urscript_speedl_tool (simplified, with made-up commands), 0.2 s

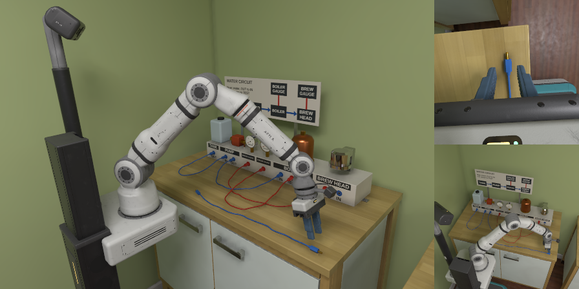R 276 584 818, 18 97 -19, -73 0 -68, 32. Base. Camera 652, -2 32 95, 100 5 0

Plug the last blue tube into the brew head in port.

speedl(in_tool([0.008, 0.002, -0.001, 0.00, -0.01, 0.03]), a=5)
rq_move(180)
set_base([0.000, 0.000, 0.00])
